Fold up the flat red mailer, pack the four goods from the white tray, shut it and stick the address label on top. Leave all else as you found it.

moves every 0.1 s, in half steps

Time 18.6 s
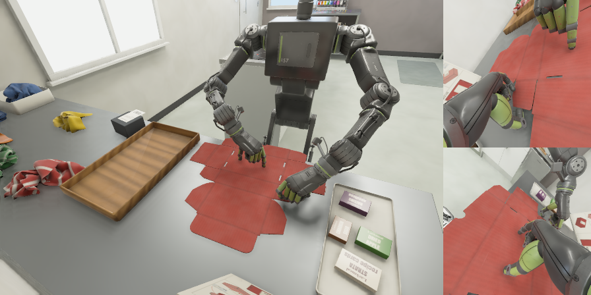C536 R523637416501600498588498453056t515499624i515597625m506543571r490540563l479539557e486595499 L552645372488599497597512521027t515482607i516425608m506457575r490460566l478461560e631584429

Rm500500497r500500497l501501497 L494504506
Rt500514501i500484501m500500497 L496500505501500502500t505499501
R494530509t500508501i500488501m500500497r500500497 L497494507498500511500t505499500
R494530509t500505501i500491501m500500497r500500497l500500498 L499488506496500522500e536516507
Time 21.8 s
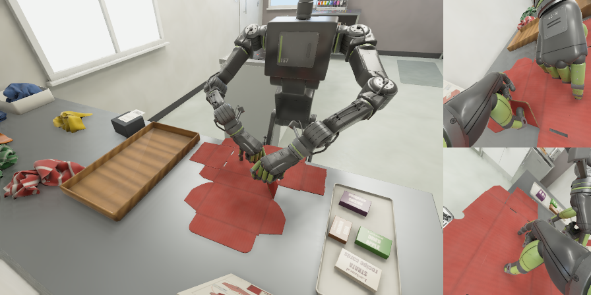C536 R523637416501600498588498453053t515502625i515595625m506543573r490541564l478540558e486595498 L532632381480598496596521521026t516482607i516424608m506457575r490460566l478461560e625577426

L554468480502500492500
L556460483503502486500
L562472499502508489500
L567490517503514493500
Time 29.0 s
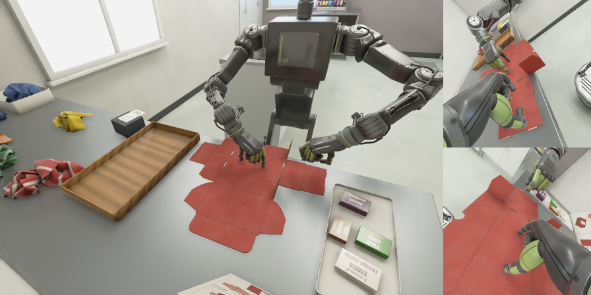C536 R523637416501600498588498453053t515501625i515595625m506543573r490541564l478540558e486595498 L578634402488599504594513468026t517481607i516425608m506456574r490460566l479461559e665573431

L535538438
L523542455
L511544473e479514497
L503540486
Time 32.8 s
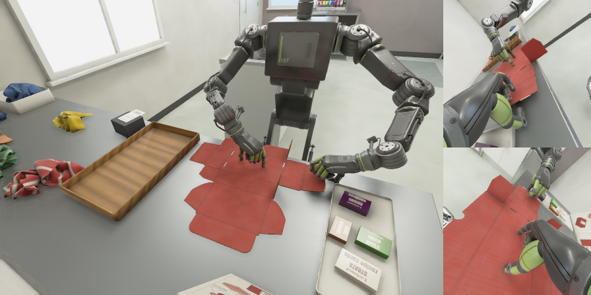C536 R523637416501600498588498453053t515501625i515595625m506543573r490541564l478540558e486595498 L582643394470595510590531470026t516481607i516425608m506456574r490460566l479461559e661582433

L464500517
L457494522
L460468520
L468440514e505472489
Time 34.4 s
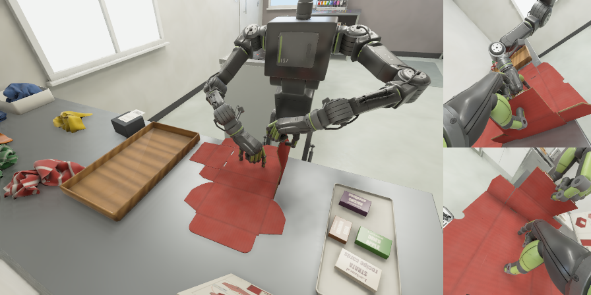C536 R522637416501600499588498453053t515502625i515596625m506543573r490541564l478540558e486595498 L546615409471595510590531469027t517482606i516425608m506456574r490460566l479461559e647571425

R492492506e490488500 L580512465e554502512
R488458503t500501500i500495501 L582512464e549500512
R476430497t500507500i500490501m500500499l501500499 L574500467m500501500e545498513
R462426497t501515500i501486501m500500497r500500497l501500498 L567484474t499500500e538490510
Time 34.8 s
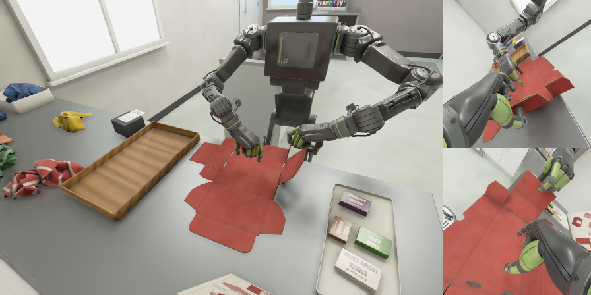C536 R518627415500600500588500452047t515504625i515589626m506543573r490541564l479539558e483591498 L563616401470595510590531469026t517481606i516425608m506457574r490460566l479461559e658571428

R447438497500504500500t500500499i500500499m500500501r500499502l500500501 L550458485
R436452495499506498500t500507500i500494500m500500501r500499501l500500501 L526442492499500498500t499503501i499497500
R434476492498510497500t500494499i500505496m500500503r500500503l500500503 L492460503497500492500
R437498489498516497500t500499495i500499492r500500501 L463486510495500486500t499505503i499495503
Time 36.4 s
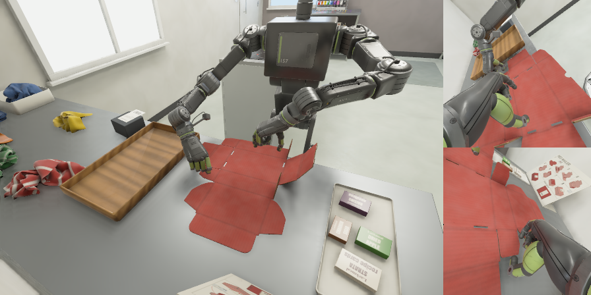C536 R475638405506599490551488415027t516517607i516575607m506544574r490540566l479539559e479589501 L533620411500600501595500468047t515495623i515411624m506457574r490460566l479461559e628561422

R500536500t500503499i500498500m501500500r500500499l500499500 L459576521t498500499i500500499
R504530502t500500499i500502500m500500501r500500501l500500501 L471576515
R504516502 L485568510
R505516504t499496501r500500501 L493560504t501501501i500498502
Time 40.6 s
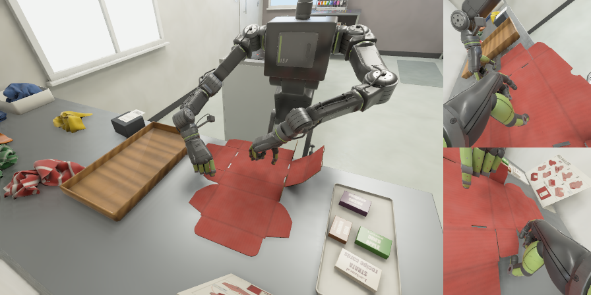C536 R478638402506599489550488414026t516519606i517575607m506544574r490540566l479539560e481590499 L532635411500600500595500467045t515494624i515413623m506457574r490459565l479461559e623571425

R501530502 L500538500t499503500i500495502r500500501
R506518501 L503536501t500503501
R506502501 L503530501
R510502500 L504520502
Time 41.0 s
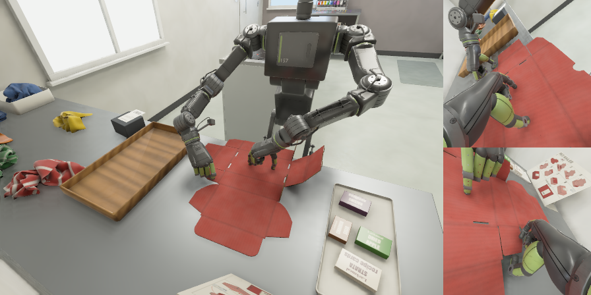C536 R479641402506599489550488414026t515519606i517575607m506544574r490540566l479539560e483590498 L531640410500600500595500468050t515498624i515410625m506457574r490460566l479461559e621574426

R512500497e501496494 L506522501t501499501
R514500493t501499501
R518500490
L508522502t500498501
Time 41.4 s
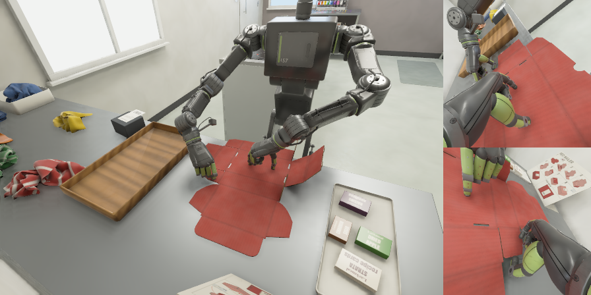C536 R480641402506599490550488414028t514517607i517575607m506544574r490540566l479539560e483590497 L531640410500600500595500467051t516500624i515411625m506457574r490460566l479461559e620575426

R515502494t504501500 Lt499497500i499497500
Rt504502499 Lt499496500
Rt505502499
Rt505503499 L508520502t499495500i500496500
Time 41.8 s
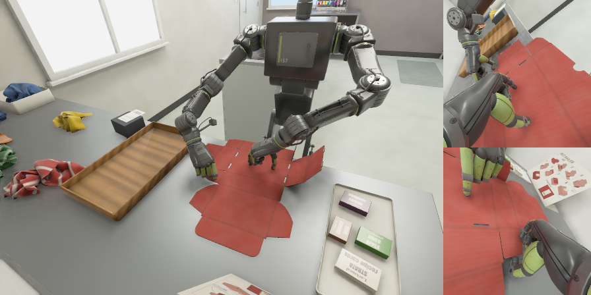C536 R480641402506599490550488414028t514517607i517575607m506544574r490540566l479539560e483590497 L531640410499600500595501467051t516499624i515411625m506457574r490460566l479461559e621575426

L510512500
Rt506503499 L512504499t498495501
R518502495t506503499 L515502497i500497501
R523502494 L518502495t498496501
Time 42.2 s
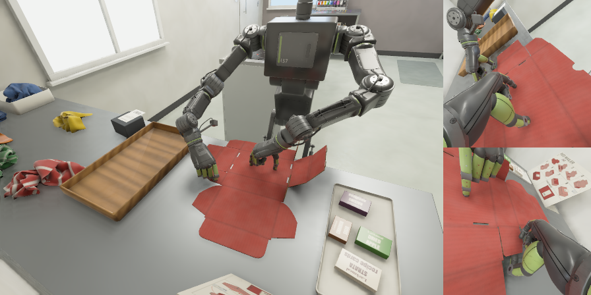C536 R482641400506599490550488414026t517519606i517575607m506544574r490540566l479539560e483590497 L533640409500600500595500468051t516498625i515407626m506457574r490460566l479461559e622574426

R524502493 L520502494
R524502493500500500500 L520502494t499494500i500503500m500500499e511496498
R522502493t503501500 L520502494t500483499i501516500m500500497r500500498l500500498
R522502493 L520504494t501469497i502531498r500500497
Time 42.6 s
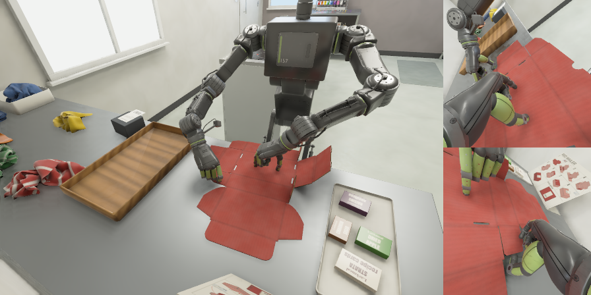C536 R485641398506599490551488414025t518520606i517575607m506544574r490540566l479539560e485590495 L537640408500600500595500468039t515489625i515413626m506457573r490460565l478461558e625573425

R515504494 L512516497t502466495i503534496m500500497l501500497
R509504499t501500501 L509528499t501484498i502520497m500500497r500500497
R507504500 L510528500t499526502i499479500m500500502r500500502l500500502
R511504498t500499501 Li499470500m500500502r500500502l500500502
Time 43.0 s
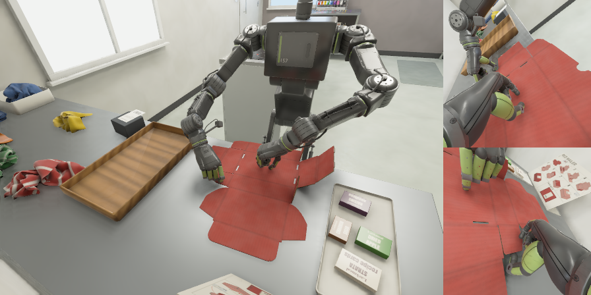C536 R486641398506599490550488414025t518520606i517575607m506544574r490540566l479539560e486590495 L536640408498600500595502468012t517470623i516430625m506457571r490460563l479461558e626575426

Rt500499501 Lt499534502i499465499m500501503
Rt500499501 Lt498533500i499473496m500500502r500500502l500500501
Rt500499501 L515530497t499534499i500499500
Rt499499501 Lt499536498i500509502
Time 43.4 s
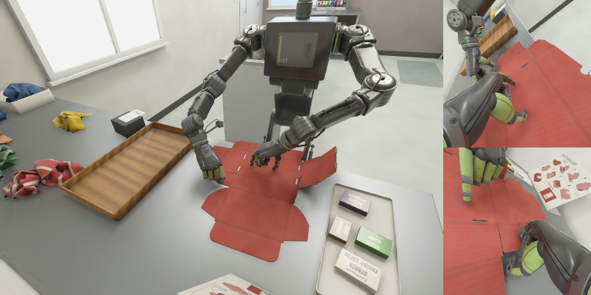C536 R487641398506599490550488414025t518519606i517575607m506544574r490540566l479539560e486590494 L535640408499600500595501467045t516488624i515400624m506457574r490460566l478461559e624574425

Lt498533496i500512502
Rt499499501 Lt499527495
Rt499499501 Lt500508498
Rt499499501 Lt501490502i500509501
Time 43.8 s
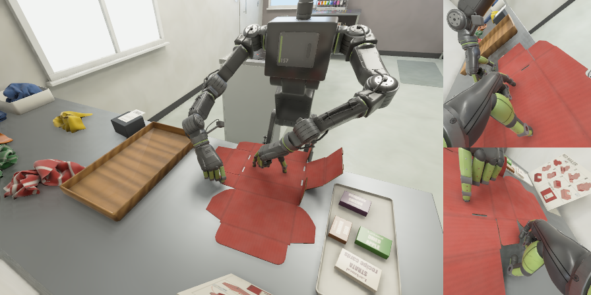C536 R488641397506599490550488414026t516518606i517575607m506544574r490540566l479539560e486590494 L537641407497600501594503467073t515516620i515401624m506457574r490460566l478461559e626575426

R501500502 L508512502t501485503i500512502
R501482502 L508486502t500481503i500514502
R502468499 L508462502t501479502i501514502
R508472497498496501500 L520450501499496498500t500489501i500506501
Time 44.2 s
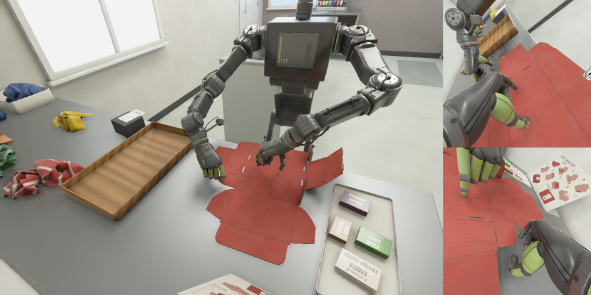C536 R487638397506599490551488415027t516518607i517575607m506544574r490540566l479539560e485589495 L538636407500600500595500468046t515496624i515414626m506457574r490460566l478461559e627573425

R514490500498494501500t500501499 L530460501498494501500t500498501i500497500
R517506500 L527490501500494500500i500495500
R512516499500498500500 L516514499t500503500
R504522499 L506532501e496512505
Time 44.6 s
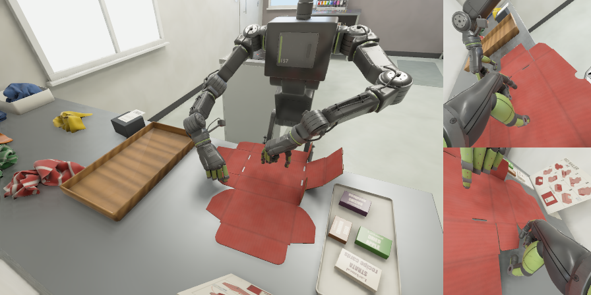C536 R490640396506599490553488416026t516519606i517575607m506544574r490540566l479539560e486590494 L543636407500600500596500471048t515497625i515410626m506457574r490460566l478461559e633571424

R503520501 L501536502
L501536502
R503506505 L501528502
R507506500
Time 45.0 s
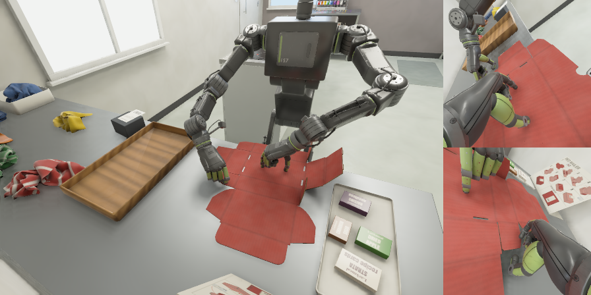C536 R490641396506599490553488416025t515519606i517575607m506544574r490540566l479539560e488590493 L542640407499600500596501471049t515498624i516412626m506457574r490460566l478461559e632574425

R512504497t501499501 Li499497499
R515504494
R515504494t502499501 L506522501i499496499
Rt502499501 L506522501
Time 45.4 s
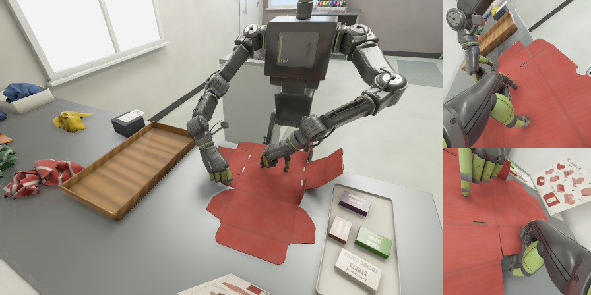C536 R493641395506599490553488416026t515519606i517575607m506544574r490540566l479539560e489590492 L542640407500600500596500471049t516498624i516411625m506457574r490460566l478461559e631574425

Lt499498501i499496500
Rt502499501 Li498495500
hold
R503504501t502498501
R507506500 L506526501500500500500i499496500
R511506498 L506528501t498498500
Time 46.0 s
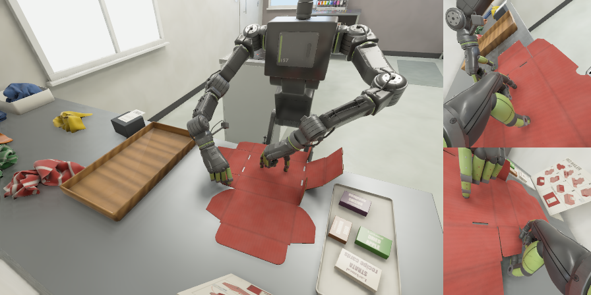C536 R493641395506599490553488416027t516518607i517575607m506544574r490540566l479539560e489590491 L542640407500600500596500471051t516498625i514408625m506457574r490460566l478461559e631574425

R515508497 Lt498498500
R517508496t503500500 Lt499492501i501507501m500500499r500500499
Lt500484500i502517500m500500497r500500497l501500498
Rt505502500 Lt500475499i502524499
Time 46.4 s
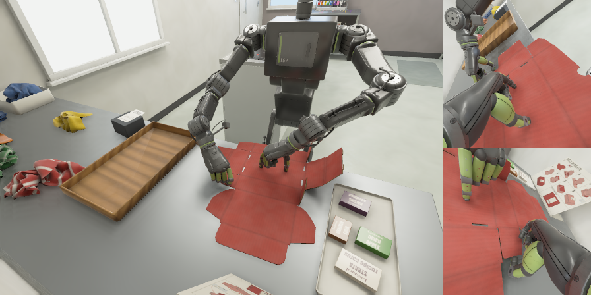C536 R494641395505599490553489416028t515516607i517575607m506544574r490540566l479539560e490589491 L542640407500600500596500471052t516500625i514408625m506457573r490460565l478461559e631574425

Lt500474499i502525499m500500497r500500497l501499497
Rt505503500 Lt500476499i502520499m500500497r500500497
R512508499 Lt499490500i501505500m500500497r500500497l501500498
R510506500t505504499 Lt499497500i500496500m500500497r500500497l500500498
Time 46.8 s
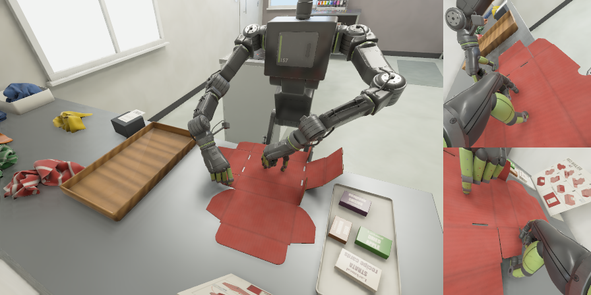C536 R494641395505599490553489416028t515516607i517575607m506544574r490540566l479539560e490589491 L542640406500600500596500471032t516487625i515425625m506457569r490460561l479460556e631574425

R508502502497500495500 Lt499502500i500492500m500500497r500500497l500500498
R508494502488500489500 Lt499504500i500490501m500500497l500500498
R510488500478500486500t506504499 Lt499506500i500490501m500499498r500499499l500499499
R512482499473500482500 Lt498507501i499489501m500499501r500499500
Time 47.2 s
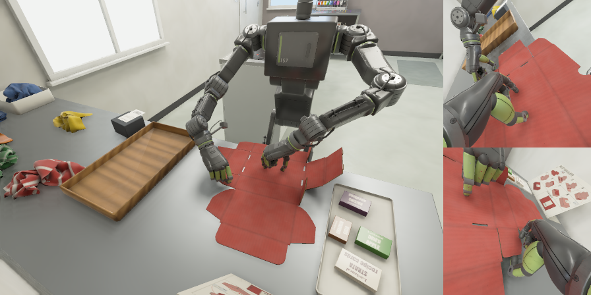C536 R493640395511598482553479418027t515517607i517575607m506544574r490540566l479539560e488593495 L542640406500600500596500471032t517487624i516424625m506456566r490460559l479460553e631574425

R512478499469500480500 Li499488500m500500503r500499502l500500502
R514478500468500478500 L511528505t498507500i499487500m500500504r500500503
R514478500468500478500t505504499 Ll500501503
R509478499468500481500t501502500 Lt499504500m500500503r500500503
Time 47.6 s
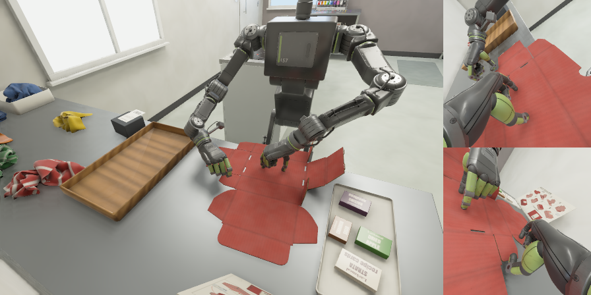C536 R495635394526588460548453426024t521521606i517575607m506544574r490540566l479539560e488600502 L542640406500600500596500471040t516491624i515416625m506456569r491459561l478460555e631574425

R504476499472500483500t497498500 Lt499505500l501501502
R511470498481500486500t496497501 Li500495500
R520466494490502492500e498506508 Lm500500501r499500501
R531464489t498499500 Lm500500501l500500501
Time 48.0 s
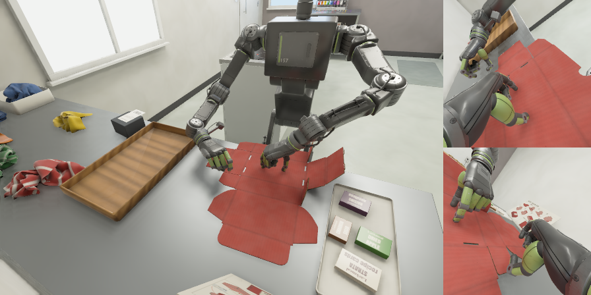C536 R497628393533578447542438434026t517519607i517575607m506544574r490540566l479539560e490604504 L542640406500600500596500471040t516491624i515416625m506456571r490459563l479461557e631574425

R538464484501500502500 Lr500500501
R544474480509500506500 Lm500500501
R550488478517500510500
R552502477523500516500
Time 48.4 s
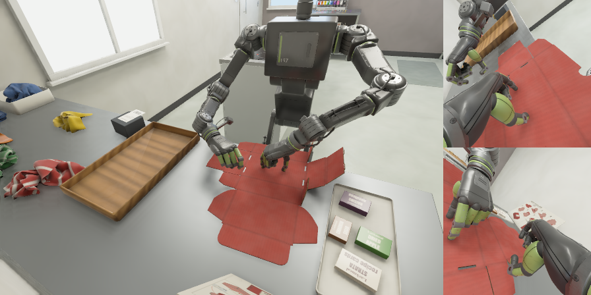C536 R507623390530583452544444430026t516519606i517575607m506544574r490540566l479539560e489601502 L542640406500600500596500471040t516491624i515416625m506456572r490459564l479461558e631574425

R551514475527500518500
R548522477530500519500
R549524479530500519500
R543530481527502518500
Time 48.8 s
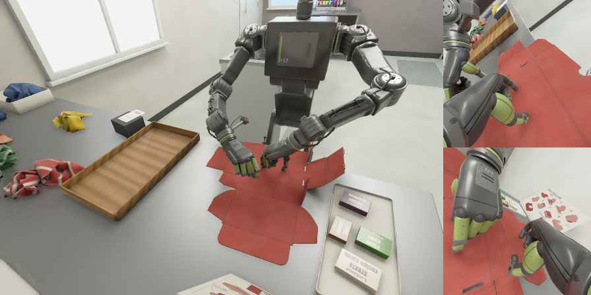C536 R518628385518594472551467421026t516519606i517575607m506544574r490540566l479539560e493594491 L542640406500600500596500471040t516491624i515416625m506456573r490459564l479461558e631574425

R536536485522502514500
R530544487513500508500
R523542492505498504500
R512524497
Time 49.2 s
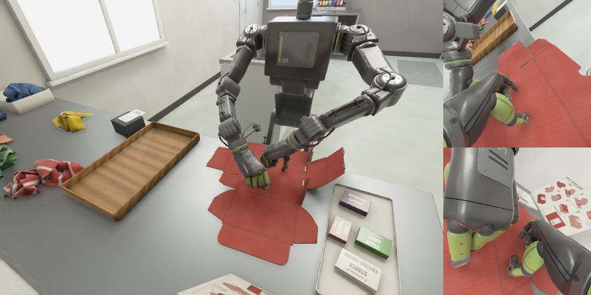C536 R524638382511598483553479418026t516519606i517575607m506544574r490540566l479539560e502591484 L542640406500600500596500471040t516491624i515416625m506456573r490459564l479461558e631573425

R501500502
R487472506
R475456510
R466454514
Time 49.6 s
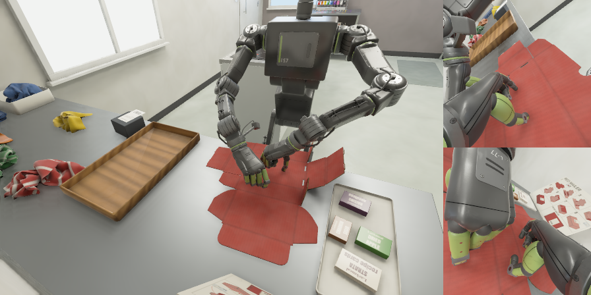C536 R522634383511598482553479418026t516519606i517575607m506544574r490540566l479539560e499591485 L542640406500600500596500471040t516491624i515416625m506456573r490459564l479461558e631573425

R460464515
R455472519e465488516
R451474521503500501500
R448464523509500506500
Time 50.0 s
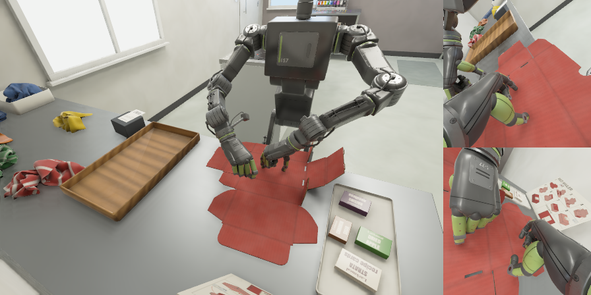C536 R512627388511598483553480418026t516519606i517575607m506544574r490540566l479539560e491588489 L542640406500600500596500471040t516491624i515416625m506456573r490459564l479461558e631573425

R453462530513498508500
R459476547509492506500
R472494565506486501500
R493510582503478501500
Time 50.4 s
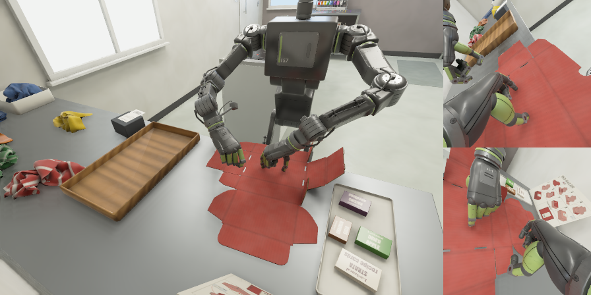C536 R503622398507599490558488420026t516519606i517575607m506544574r490540566l479539560e483586495 L542640406500600500596500471040t516491624i515416625m506456573r490459564l479461558e631573425

R511518591502474499500
R521524595502472499500
R525524597502470499500e468520567
R527524597502468499500
